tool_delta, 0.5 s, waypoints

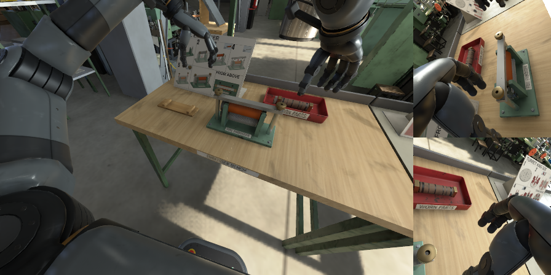R 296 182 360, 0 100 1, 92 0 39, 70, tips 17 3 124, 27 90 125, 6 90 125, -16 90 121. L -30 169 502, 0 100 0, -100 0 -4, 70, tips 17 -3 124, 27 -89 124, 6 -90 125, -16 -90 121. Base. Camera 423, 0 73 68, 100 0 0

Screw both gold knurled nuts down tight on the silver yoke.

R481510483500499475501t500499499i500500500r500499500 L498505495500500494501t500500500i500500500m500499500r500500500 B500500500
